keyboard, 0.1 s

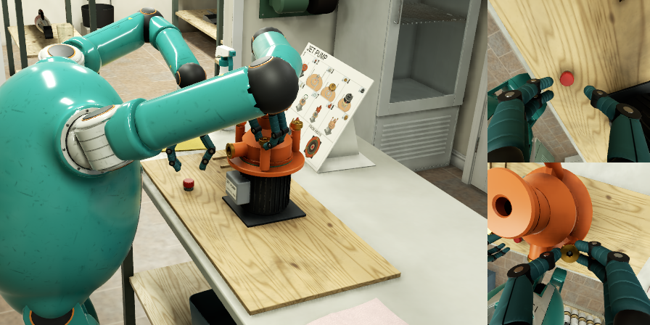R 69 582 1403, 2 98 19, 69 12 -71, 18, tips 0 -18 145, 12 17 145, -12 17 145. L -112 729 1570, -1 100 1, 100 1 -1, 46, tips 0 32 145, 12 -31 147, -12 -31 147. Base. Camera 813, 2 42 91, 100 -4 0

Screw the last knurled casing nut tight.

R> x5 thumb 0 -10 3 index 0 7 2 middle 0 7 2
